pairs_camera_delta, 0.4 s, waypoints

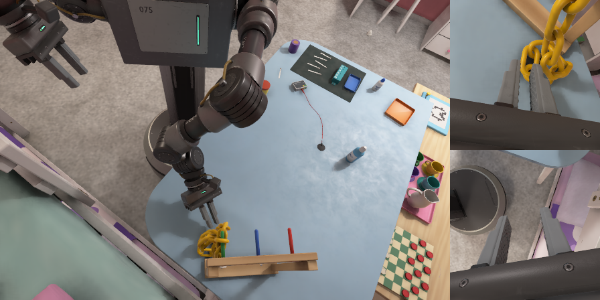R -338 -169 539, 29 56 78, -8 82 -56, 36. L -38 221 730, 34 92 18, -80 38 -47, 13. Base. Camera 793, 9 -45 -89

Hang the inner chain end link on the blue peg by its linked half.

R: position x=+0 y=+0 z=+0 | L: position x=+16 y=+41 z=+9 rotation rx=+1.9 ry=+1.1 rz=-0.5 | base forward=+0 left=+0 turn_left=+0.0
